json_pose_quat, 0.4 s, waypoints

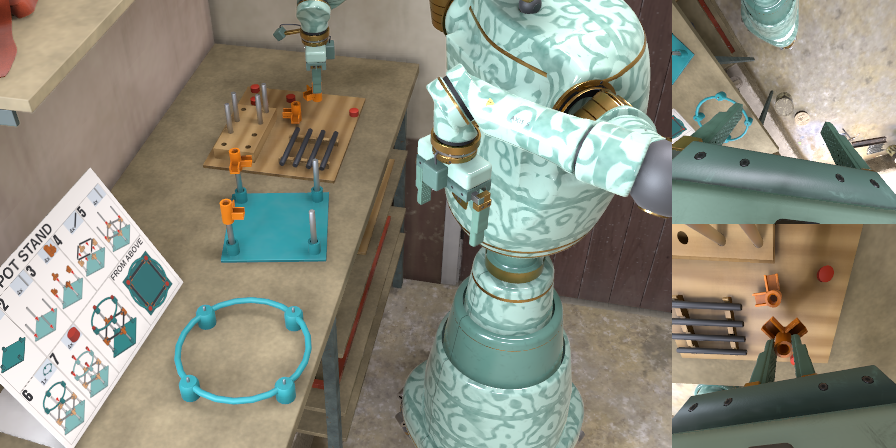R 221 -590 106, 1 0 -100, -33 -94 0, 22. L 312 253 379, 0 0 -100, -23 97 0, 110. Base. Camera 807 1109 1228, -26 -71 -66, -93 37 -4
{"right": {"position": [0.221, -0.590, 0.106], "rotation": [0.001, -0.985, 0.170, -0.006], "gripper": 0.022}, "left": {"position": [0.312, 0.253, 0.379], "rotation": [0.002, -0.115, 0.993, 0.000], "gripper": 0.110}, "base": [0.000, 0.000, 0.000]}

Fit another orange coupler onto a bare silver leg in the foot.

{"right": {"position": [0.269, -0.454, 0.145], "rotation": [0.002, -0.968, 0.253, -0.001], "gripper": 0.000}, "left": {"position": [0.313, 0.253, 0.379]}}
